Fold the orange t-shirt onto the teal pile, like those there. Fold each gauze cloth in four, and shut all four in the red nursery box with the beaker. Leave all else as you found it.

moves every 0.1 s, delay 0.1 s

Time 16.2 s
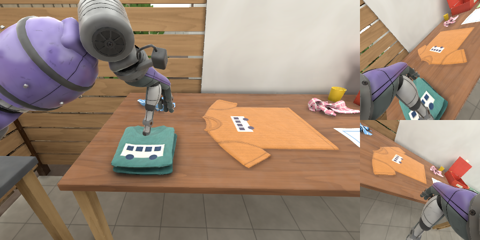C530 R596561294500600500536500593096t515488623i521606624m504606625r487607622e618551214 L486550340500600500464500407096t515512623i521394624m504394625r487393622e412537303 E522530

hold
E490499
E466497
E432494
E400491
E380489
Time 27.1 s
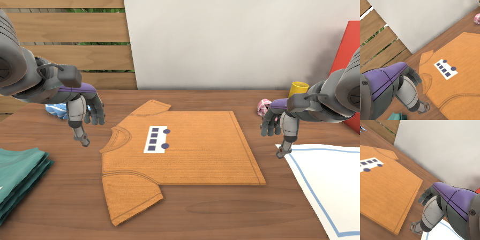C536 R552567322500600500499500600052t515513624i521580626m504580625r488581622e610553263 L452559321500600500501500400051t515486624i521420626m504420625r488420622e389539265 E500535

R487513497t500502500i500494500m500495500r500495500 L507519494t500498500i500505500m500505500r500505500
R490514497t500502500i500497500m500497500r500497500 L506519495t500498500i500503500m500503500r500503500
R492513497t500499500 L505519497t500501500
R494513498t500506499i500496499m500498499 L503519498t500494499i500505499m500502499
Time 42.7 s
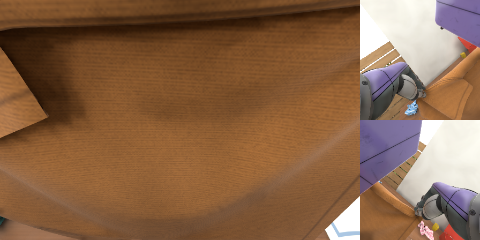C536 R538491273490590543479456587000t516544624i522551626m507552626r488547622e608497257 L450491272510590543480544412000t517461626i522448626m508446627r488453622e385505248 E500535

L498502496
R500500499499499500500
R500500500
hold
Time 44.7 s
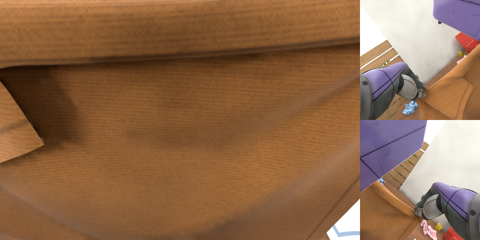C536 R537495273488591540476458587000t516544624i522551626m507552626r488547622e609499257 L449496272511591541478542412000t517461626i522448626m508446627r488453622e382509245 E500535

R499511522499502499500 L499511521499498501500e497508499
R499509524499503499500 L499509524499497501500e500506504
R499508525498503500500 L499508526498497500500
R498508526498504500500 L499507526498496500500
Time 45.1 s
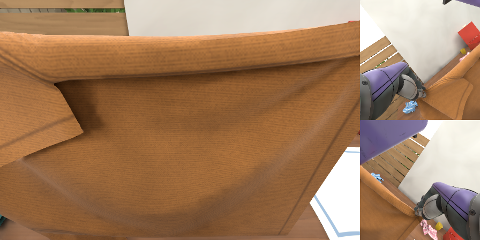C536 R537500282490591539478459589000t516544624i522551626m507552626r488547622e609504260 L448500281508591540480541411000t517461626i522448626m508446627r488453622e381513244 E500535

R498508526498504499500 L499507525498496500500
R498509524498504499500 L499509524498496501500
R499510523498504500500 L499510523498497501500
R499511523498503500500 L500511523498497501500
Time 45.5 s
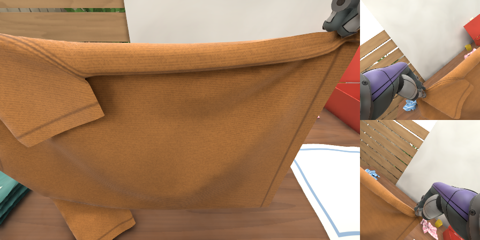C536 R536503292493593537482463591000t516544624i522551626m507552626r488547622e607506264 L448503290506593537484538409000t517461626i522448626m508446627r488453622e382515249 E500535

R499512523498503500500 L499512523498497500500
R499513521498503500500 L499513522498497500500
R498514521498503499500 L499514521498497500500
R499514521498503499500 L500514521498497500500
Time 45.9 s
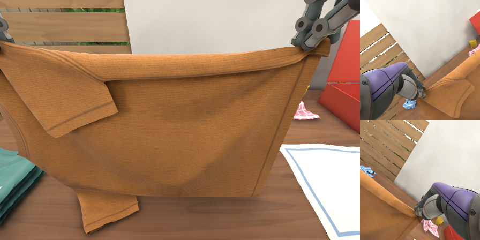C536 R535509302495594534487466593000t516544624i523551626m507552626r488547622e606510267 L447509301504594534489534407000t517461626i522448626m508446627r488453622e383517252 E500535

R499515520498503500500 L500515520498497500500
R500513516e500505501 L500513516498497500500
R499509511499502500500 L499509511
R500504505 L499504505
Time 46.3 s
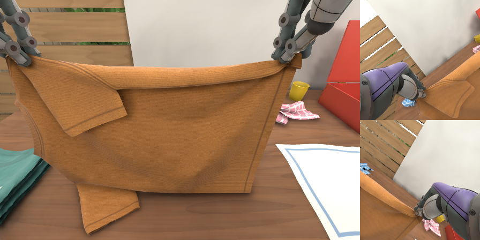C536 R535514309496595531490469594000t516544624i523551626m507552626r488547622e605513270 L447514308503595531492531405000t517461626i522448626m508446627r488453622e384520255 E500535

hold
L500500500
hold
hold
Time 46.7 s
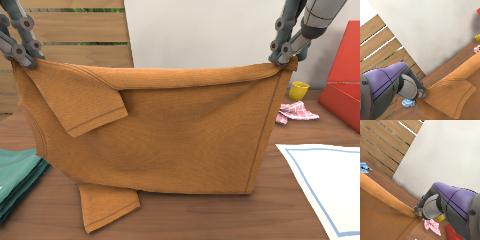C536 R535515310497595531491469595000t516544624i523551626m507552626r488547622e605513270 L447515309503595531493531405000t517461626i522448626m508446627r488453622e384521255 E500535

hold
E500510
E500530
E500550
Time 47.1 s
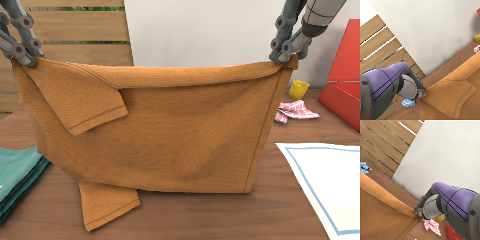C537 R535515310497595531491469595000t516544624i523551626m507552626r488547622e605513270 L447515309503595531493531405000t517461626i522448626m508446627r488453622e384520255 E500536

E500555
E500541
hold
hold
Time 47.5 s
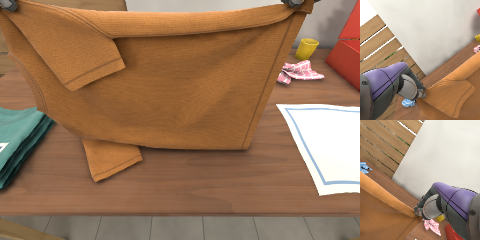C547 R535511312497595531491469595000t516544624i523551626m507552626r488547622e605509272 L447511311503595531493531405000t517461626i522448626m508446627r488453622e384516257 E500547

hold
hold
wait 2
R500502505 L500502504499499501500
R500505509499501500500 L500505509
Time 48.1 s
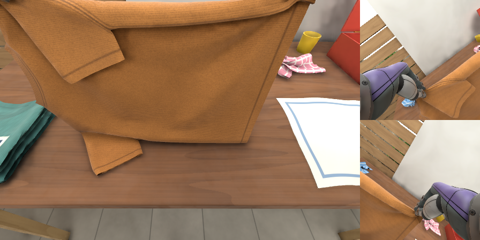C549 R535510313497595531491469595000t516544624i523551626m507552626r488547622e605508273 L447510312503595531493531405000t517461626i522448626m508446627r488453622e384516257 E500549

R500509515498502500500 L501509515498499500500
R500511519498502500500 L500512520498498500500
R500513521498502499500 L500513521498498500500
R500514521498502500500 L500514521498498500500
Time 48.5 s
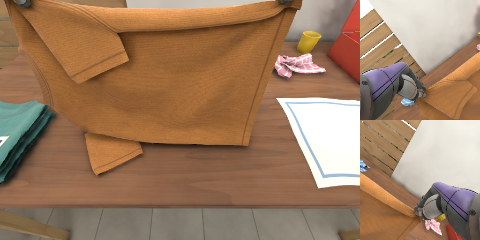C549 R535514319498596528493472596000t516544624i523551626m507552626r488547622e604511274 L447514318501596528495528404000t517461626i522448626m508446627r488453622e385517260 E500549

R499515520498502500500 L500514520498498500500
R500515520499502500500 L500515520499498500500e503504505
R500516520499503500500 L500516519499498500500
R500516519499503500500 L500516519499497500500
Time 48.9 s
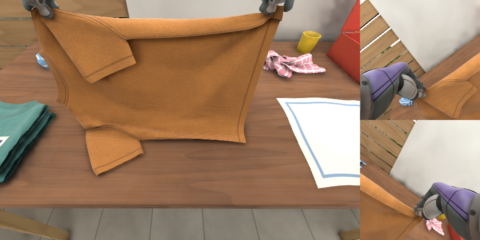C549 R535520327499597526495474596000t516544624i523551626m507552626r488547622e603514277 L447520326501597526497526403000t517461626i522448626m508446627r488453622e387519263 E500549

R500517519498502500500 L500517519498498500500
R500517518 L501517518498498500500
R500518518499501500500 L500517518
R500517518499501500500 L500517518499499500500
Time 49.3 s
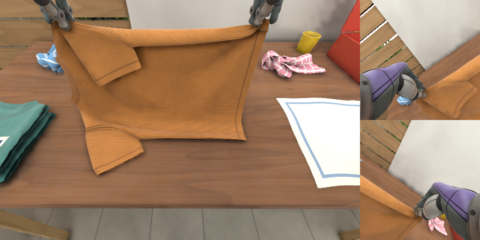C549 R535528335499597524498476597000t516544624i523551626m507552626r488547622e602518279 L447528334500597523501523403000t517461626i522448626m508446627r488453622e389522266 E500549

R500517518498501500500 L500517519
R500517518 L500517518499500500500
R500518518499500500500 L500518518498500500500
R500517518499500500500 L500518518
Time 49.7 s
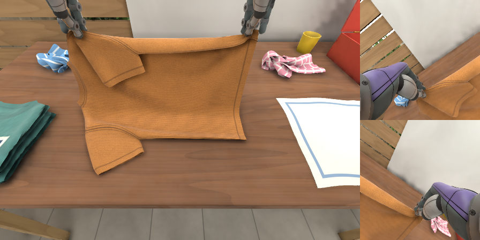C549 R535534342500598521499479598000t516544624i523551626m507552626r488547622e600521281 L447534341500598522501522402000t517461626i522448626m508446627r488453622e390526269 E500549

R500518518498500500500 L500518517499500500500
R500518518 L500517517499500500500e504504505
R500518517499500500500 L500518517498500500500
R501517516499500500500 L500517517
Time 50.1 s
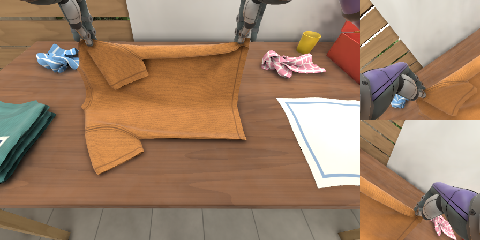C549 R534542350500598519499481598000t516544624i523551626m507552626r488547622e598525283 L446542349500598519501519402000t517461626i522448626m508446627r488453622e392528271 E500549

R500514513499500500500 L500514513499500500500
R500510509 L500509509
R500504505 L500504504
hold
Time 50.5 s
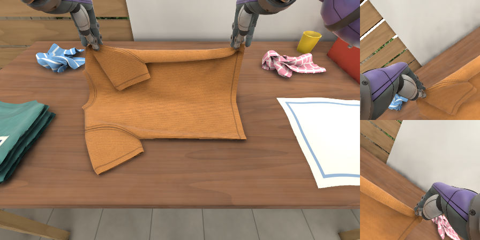C549 R534547355500598518499482598000t516544624i523551626m507552626r488547622e597527284 L447547354500598517501517402000t517461626i522448626m508446627r488453622e394530273 E500549

hold
L500500500
hold
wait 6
R500501499
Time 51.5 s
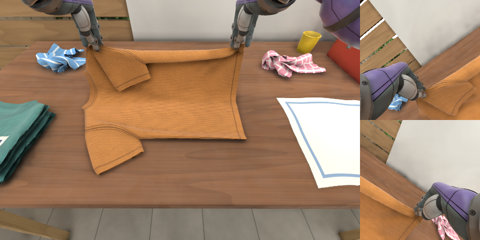C549 R534548355500598518499482598000t516544624i523551626m507552626r488547622e596528284 L446548354500598518501518402000t517461626i522448626m508446627r488453622e394530273 E500549

R500503498 L500503497
R500506497 L500506494
R500511495499500500500 L500511492
R500515494 L500514491
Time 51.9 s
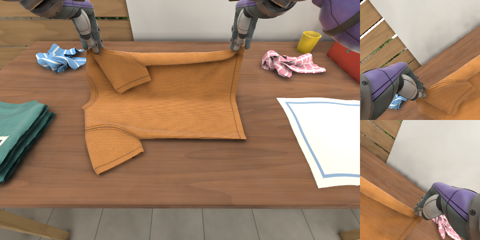C549 R534549354500598518499482598000t516544624i523551626m507552626r488547622e597528284 L447549353500598518501518402000t517461626i522448626m508446627r488453622e394531273 E500549

R500517496 L500517492
R500516498 L500517495
R500516500 L500517499
R500517503 L500517503499500500500
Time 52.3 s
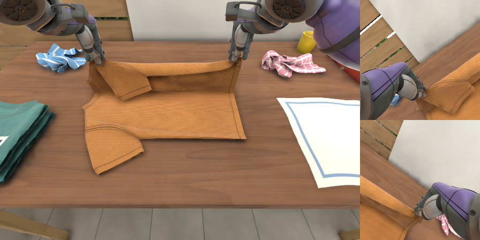C549 R534556353500599517499483598000t516544624i523551626m507552626r488547622e598531283 L447556350500598518501518402000t517461626i522448626m508446627r488453622e392534270 E500549

R500517506 L500516507
R500517508 L500516510
R500516510 L500517511e502503502
R500517510 L500517512e503503503
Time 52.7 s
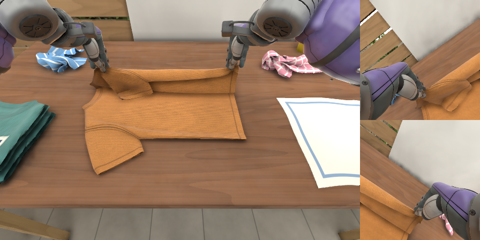C549 R534563356500599517499483599000t516544624i523551626m507552626r488547622e598534282 L446563353500599517501517401000t517461626i522448626m508446627r488453622e392537270 E500549

R500516510 L500516512
R500516510 L500517511
R500516510 L500516510
R500515509 L500515510
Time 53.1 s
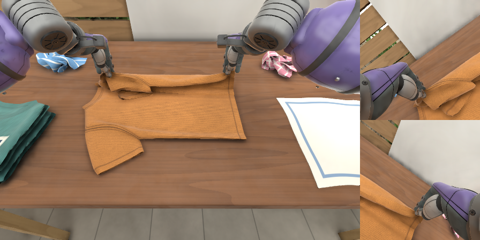C549 R534570360500599517499483599000t516544624i523551626m507552626r488547622e596537283 L446570358500599517501517401000t517461626i522448626m508446627r488453622e394539272 E500549

R500516509 L500515511
R500516509 L500515511
R500515510 L500516511
R500514509 L500515510
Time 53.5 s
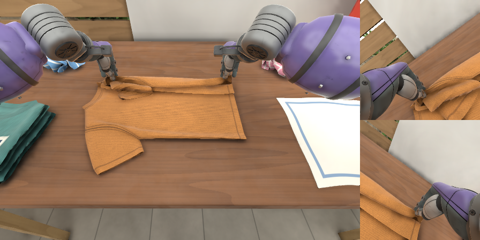C549 R534576364500599517499483599000t516544624i523551626m507552626r488547622e595540284 L446576362500599517501517401000t517461626i522448626m508446627r488453622e396541274 E500549

R500512507 L500511509
R500509505 L500508506
R500504503 L500504503
hold
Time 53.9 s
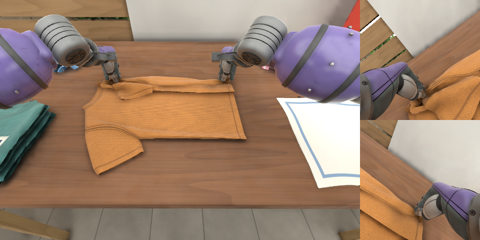C549 R534581366500599517499483599000t516544624i523551626m507552626r488547622e593542285 L446580365500599517501517401000t517461626i522448626m508446627r488453622e398544275 E500549

L500501500
hold
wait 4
R500498502501500500500 L500498502501500500500
R500495504 L500495504502500500500
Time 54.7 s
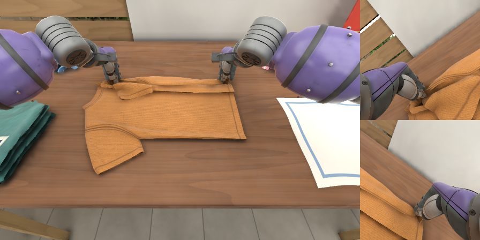C549 R534581366500599517499483598000t516544624i523551626m507552626r488547622e593542285 L446581366500599517501517401000t517461626i522448626m508446627r488453622e398544275 E500549

R500492507502501500500 L500492506503500500500
R500490508503501500500 L500490508503500500500
R500490510504500500500 L500490510503500500500
R500491511504500500500 L500491511503500500500
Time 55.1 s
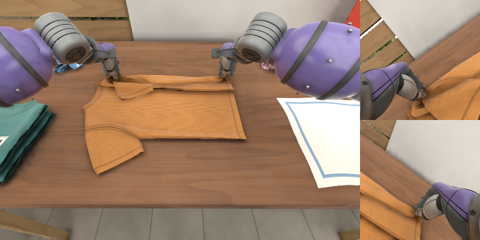C549 R534578369500598520499480598000t516544624i523551626m507552626r488547622e592542286 L446578368500598520501520402000t517461626i522448626m508446627r488453622e399543276 E500549

R500493511504500500500 L500492512504500500500
R500493512503500500500 L500492512504500500500
R501494512503500500500 L500494512503500500500
R500494512503500500500 L500494512503500500500
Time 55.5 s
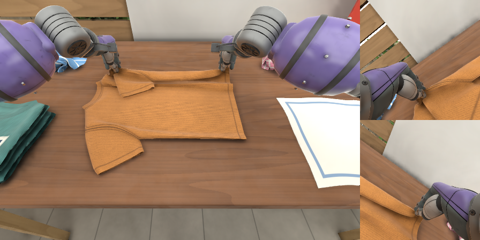C549 R534575374500597525499475597000t516544624i523551626m507552626r488547622e591541287 L446574373500597525501525403000t517461626i522448626m508446627r488453622e400543277 E500549

R500495513504500500500 L500495513503500500500e505496505
R500496514504500500500 L500496513503500500500
R500497511 L500498511503500500500
R500499508502500500500 L500499508
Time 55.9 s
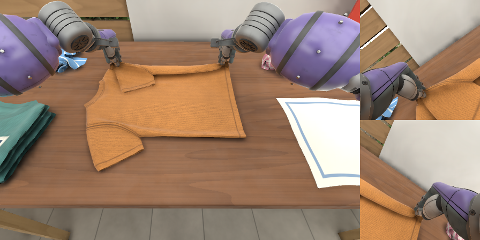C549 R534572379500596530499470596000t516544624i523551626m507552626r488547622e588541288 L446572378500596529501529404000t517461626i522448626m508446627r488453622e403542280 E500549

L500499504
R500500501
hold
L500500500
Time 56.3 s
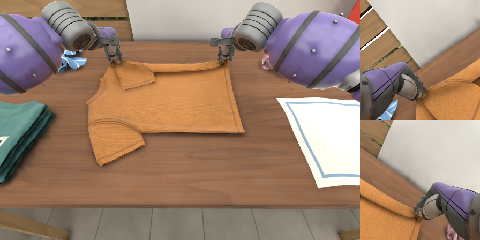C549 R534572381499595531499469595000t516544624i523551626m507552626r488547622e588541289 L446572380500595531501531405000t517461626i522448626m508446627r488453622e404542280 E500549

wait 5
R500501498499500500500 L500501498
R500502495498500500500 L500502495499500500500
R500504492497500500500 L500504492497500500500
R500505490496500500500 L500505490496500500500
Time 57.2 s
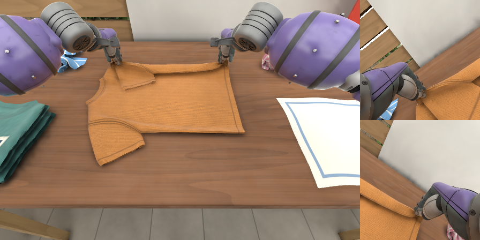C549 R534572380500595530499470595000t516544624i523551626m507552626r488547622e588541289 L446573379500595530501530405000t517461626i522448626m508446627r488453622e403542280 E500549

R500507489495500500500 L500506489495500500500
R500507490496500500500 L500507490495500500500
R500509491496500500500 L500509491496500500500
R500509492496500500500 L500510491496500500500
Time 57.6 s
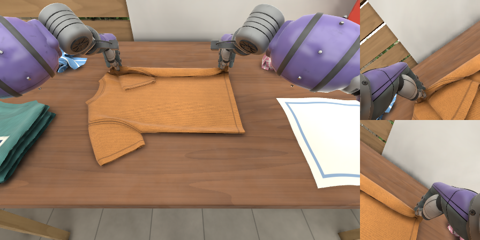C549 R534575376499597524499476597000t516544624i523551626m507552626r488547622e589541288 L446575375500597524501524403000t517461626i522448626m508446627r488453622e402543279 E500549

R501510492496501500500 L500510492496500500500
R500511493496501500500 L500510493496500500500
R500510494497500500500 L500510495497500500500
R499507496 L500507497498500500500
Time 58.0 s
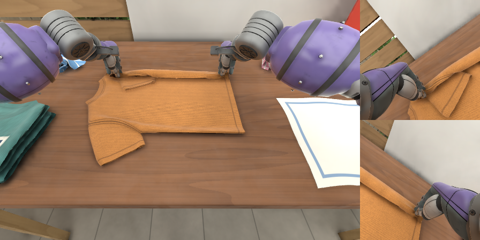C549 R534579373500598519499481598000t516544624i523551626m507552626r488547622e590542287 L446579372500598519501519402000t517461626i522448626m508446627r488453622e401544278 E500549

R500504498499500500500 L500504498
hold
hold
hold
R500501499499500500500t504534480i496478489m498488493r500502500 L500501499498500500500t504460478i496524488m497513493r500498500
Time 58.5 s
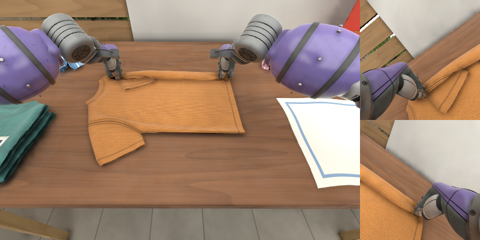C549 R534581371500598517499483598000t516544624i523551626m507552626r488547622e590542287 L446581371500598518501518402000t517461626i522448626m508446627r488453622e401544278 E500549

R500502498497500500500t501511494i498494496m498501497r500508500 L500502498497500500500t501482491i498503498m496501496r500492500
R500502498t499486500i499515500m497517500r498526502 L500502498t499509498i499484500m496486499r498474502
R500501497498500500500t499475501i501521500m498520500r499525500 L500502497498500500500t499520499i499480500m497481500r499474500
R500501496t500471501i498521499m498520500r500519500 L500501496t499525500i499479499m498480500r500481500
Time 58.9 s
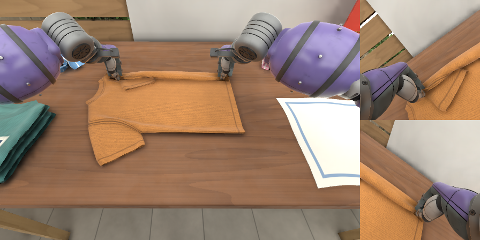C549 R534582371500599515499485599004t515540623i522558626m505561625r486563623e590542287 L446582370500599515501515401006t516461623i521441626m505440625r487438623e401544278 E500549

R500500496t500482500i499514499m499510499r501507498 L500500496t499516501i499483498m499489500r501493498
R500500497t500494500i499505500m500503500 L500500497t500505500i500494498m500497499
R500500497t500501500 L500500497i501500500
R500500496i500499500 L500500496t500499500i501503501
